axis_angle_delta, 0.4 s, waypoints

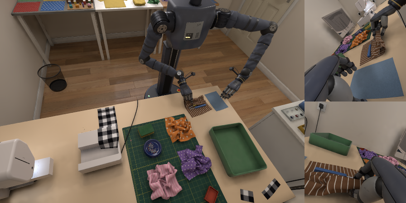R 416 -34 778, 53 26 -81, 85 -20 49, 4, tips 10 32 125, 16 56 126, 6 45 64, -10 43 57, -22 41 51. L 438 234 808, 17 -33 -93, -41 83 -37, 70, tips 15 -4 124, 21 -89 125, 4 -89 125, -12 -90 121, -27 -89 109. Base. Camera 954 -574 1677, -54 23 -81, 28 96 8

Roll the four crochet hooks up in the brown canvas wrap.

right position: -0.2 0.0 0.5; gripper: 2.4; thumb: 0.6 -1.2 -0.1; index: -0.1 1.7 -0.1; middle: 0.0 -0.1 0.9; ring: 0.0 -0.2 0.7; little: 0.1 -0.1 0.6
left position: 0.0 0.0 0.0; gripper: 7.0; thumb: 0.0 0.0 0.0; index: 0.0 0.1 0.0; middle: 0.0 0.0 0.0; ring: 0.0 0.0 0.0; little: -0.1 -0.3 -0.1
base: 0.0 0.0 0.0
